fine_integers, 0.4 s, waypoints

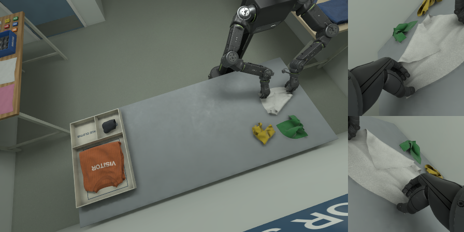R 538 -111 13, 1 0 -100, 100 3 1, 26, tips 12 18 105, 18 57 105, 3 57 105, -10 57 102, -24 58 92. L 547 93 13, 1 0 -100, -100 9 -1, 25, tips 12 -19 105, 18 -57 105, 3 -57 105, -11 -56 102, -24 -59 92. Base. Camera 945 -894 1187, -35 3 -93, 28 96 -7
53844,-11137,1287,21820,22453,161,2628,1238,1802,10493,1788,5697,10545,312,5683,10533,-1029,5718,10231,-2363,5822,9177,54747,9257,1337,-21097,23144,-158,2535,1245,-1892,10489,1782,-5665,10544,336,-5709,10547,-1068,-5626,10247,-2360,-5855,9167,0,0,0

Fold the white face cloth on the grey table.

53909,-11150,1068,21815,22443,163,1024,1234,2595,10500,1790,4817,10551,312,4888,10537,-1029,4913,10233,-2350,5017,9178,54822,9289,1014,-21077,23128,-187,953,1231,-2748,10498,1781,-4764,10548,337,-4812,10551,-1068,-4660,10249,-2266,-5052,9169,2,2,0
